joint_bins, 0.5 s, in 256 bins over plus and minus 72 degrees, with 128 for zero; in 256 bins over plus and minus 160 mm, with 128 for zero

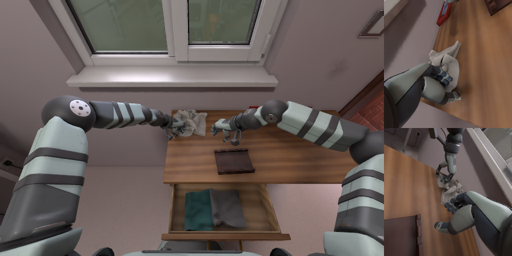R joints 97 46 81 105 49 4 -78, 523 -123 891, -1 1 -100, 70 71 0, 40, tips 12 13 104, 17 65 105, 3 66 105, -10 66 102. L joints 108 14 31 79 3 -9 -59, 600 69 814, 0 0 -100, -67 74 0, 28, tips 13 -19 104, 17 -59 105, 4 -60 105, -10 -60 102. Torso joints 691. Base. Head 0 50. Camera 133 -1 1420, 64 0 -77, 0 -100 0

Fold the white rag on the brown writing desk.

128 128 128 128 128 128 128 126 128 128 128 128 128 128 128 128 128 128 128 128 127 128 128 127 128 128 128 94 127 129 128 128 127 128 128 127 128 128 128 128 128 128 128 128 128 128
